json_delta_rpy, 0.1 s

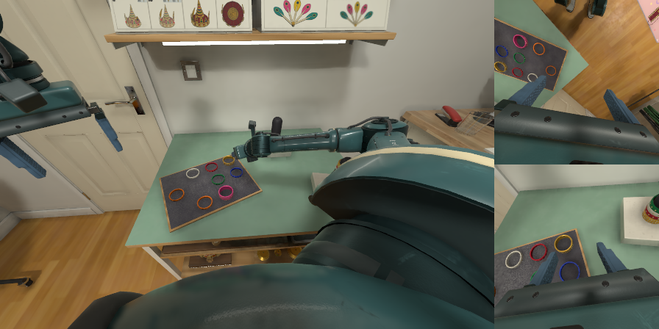R 538 -378 911, 72 -19 -67, -26 -97 0, 74. L 478 49 1150, 0 0 -100, 0 100 0, 110. Base. Head -38 43. Camera 94 -51 1352, 57 -45 -68, -62 -79 0

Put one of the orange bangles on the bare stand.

{"right": {"position": {"x": 3.5, "y": 23.7, "z": -2.4}, "rotation": {"roll": 0.1, "pitch": -0.1, "yaw": 2.9}}}
